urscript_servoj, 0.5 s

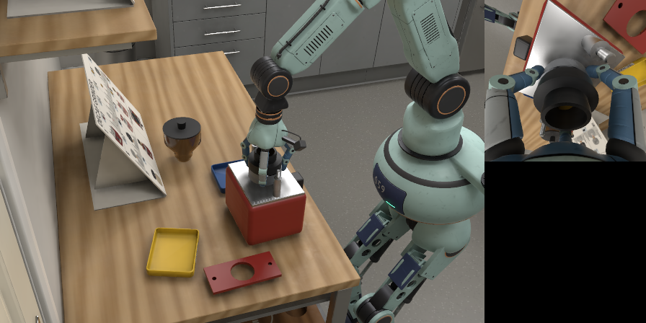R joints 1 15 111 0 45 0, 427 -13 166, 0 -1 -100, 100 -3 0, 73, tips 0 -44 146, 38 21 146, -39 23 146. Torso joints 262. Base. Camera 895 928 1002, -31 -73 -61, -92 38 2
servoj([0.0258, 0.2592, 1.9424, -0.0022, 0.7897, 0.0017])
rq_move(125)
set_thumb([0.000, -0.044, 0.146])
set_index([0.038, 0.021, 0.146])
set_middle([-0.039, 0.023, 0.146])
set_torso([0.262])
set_base([0.000, 0.000, 0.0000])

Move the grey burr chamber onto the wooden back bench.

servoj([0.0296, 0.1752, 1.8615, -0.0006, 0.9548, 0.0090])
rq_move(152)
set_thumb([0.000, -0.021, 0.140])
set_index([0.010, 0.005, 0.137])
set_middle([-0.010, 0.005, 0.136])
set_base([0.000, 0.000, 0.0001])
